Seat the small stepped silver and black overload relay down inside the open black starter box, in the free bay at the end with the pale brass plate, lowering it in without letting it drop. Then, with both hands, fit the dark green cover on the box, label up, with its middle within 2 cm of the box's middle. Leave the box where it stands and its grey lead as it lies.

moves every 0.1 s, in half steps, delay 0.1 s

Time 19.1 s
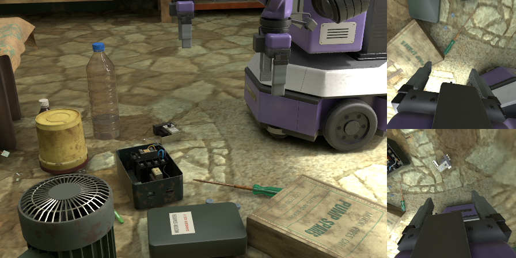C525 R489592607500600500488500599094e517522685 L542594508500600500488500599094e564489571

hold
R500506500 L500506500
R500518500e500518500 L500518500e500518500
R500534500e500534500 L500534500e501536502
R500542500e500544500 L500542500e503546503
R500536500e500538500 L500534500e503538501
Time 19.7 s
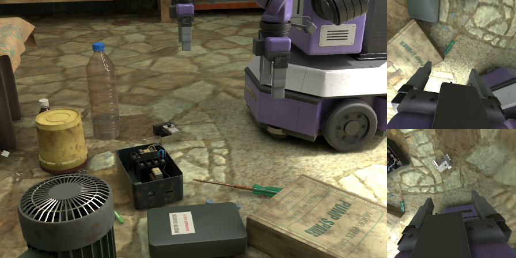C525 R489595607500600500488500599094e516525685 L542597508500600500488500599094e564492571

L500520500e501522502
hold
hold
hold
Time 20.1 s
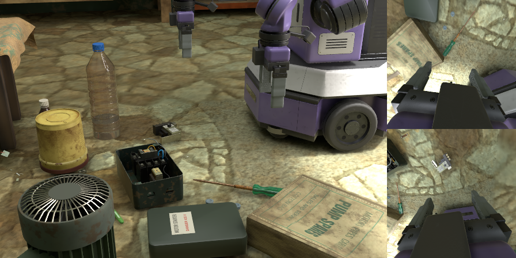C525 R489600607500600500488500599094e517530685 L542602508500600500488500599094e564497571

R498500518 L490506514500506500460
R495500543 L477512535500512500460
R491500583 L454524565500524500460
R486500616 L434536591500534500488e501504530
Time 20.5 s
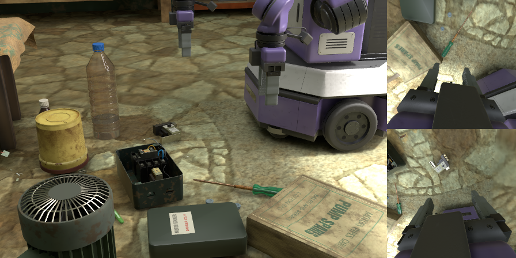C525 R488600613500600500488500599094e517529691 L538604513500600500495500600049e564497574

R484500645 L419546614500542500500e505502518
R485500658 L413550625500546500500e506496498
R486500659 L409550631501548502500e498498484
R486500649 L406550634501550502500e481506484
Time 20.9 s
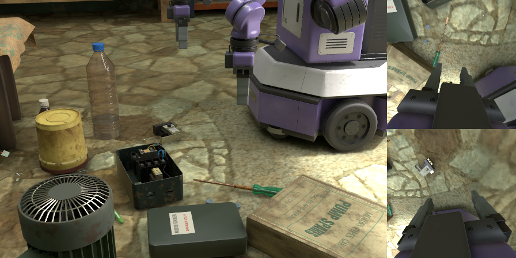C525 R486600636499600499488501599094e521529707 L525611530501600499517501598046e564497576

R490500619 L404550635503550501500e465516488
R491500585 L404550635503550501500e453526490
R496500546 L404552635503548501500e445536491
L404552637503548501500e438544496
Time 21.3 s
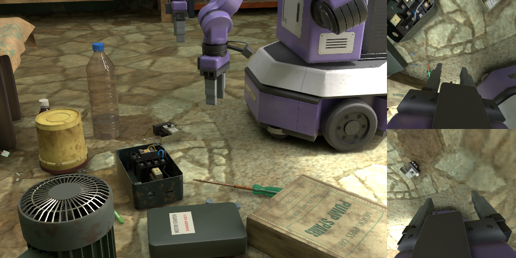C525 R483600656500600499488501599094e529530725 L507621556501600499549500587046e557501574

R500500506 L404554637503550501500e431554498
L406554634503550501500e428562502
L409560627501548504500e427574500
L414566618501544504500e427584500
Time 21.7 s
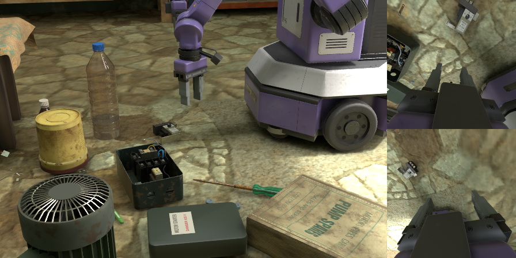C525 R483600656500600500488500599094e530530725 L492629576501600500570499572046e547509574

L427572601501538502500e432590500
L441574582501532502500e439590497
L459564556501524502500
L472548534501516502500
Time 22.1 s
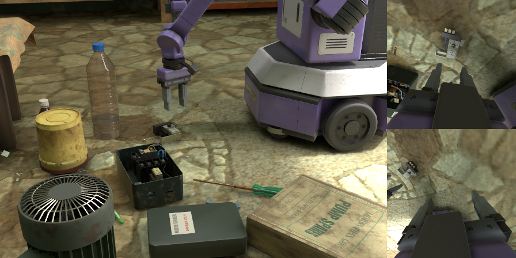C525 R483600656500600500488500599094e529530725 L479643594501600499585500553046e534527575

R500500500 L484526515501508502500
L492514507
hold
hold
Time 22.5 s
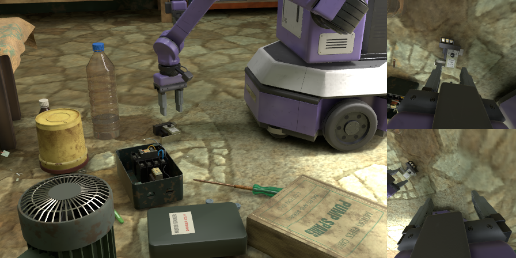C525 R483600656500600500488500599094e529530725 L477646596500600500587500550046e532531575

hold
L500514500
L500528500e489522493
L499548503e483538489
L497558503
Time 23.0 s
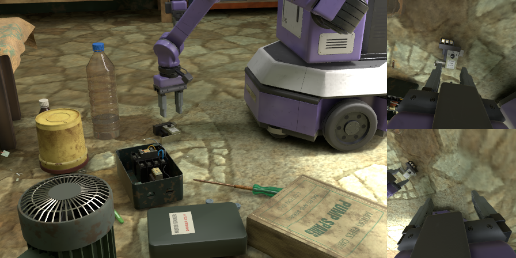C525 R483600656500600500488500599094e529530725 L477649596500600500587500550046e530534574

L499558503
L501550502501498502500
L500536500
L500526500
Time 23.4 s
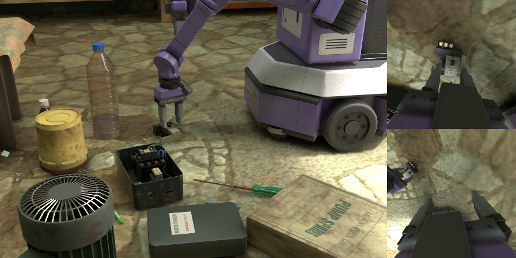C525 R483600656500600500488500599094e529530725 L477659596500600500586500550046e528541575

L498514501500500500500
hold
hold
hold
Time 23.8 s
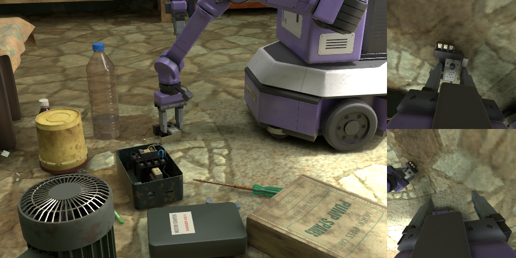C525 R483600657500600500488500599094e529530725 L477661596500600500586500551046e527543575

L500500500500500500460
L500500500500500500460
L500500500500500500490
L500500500500500500490
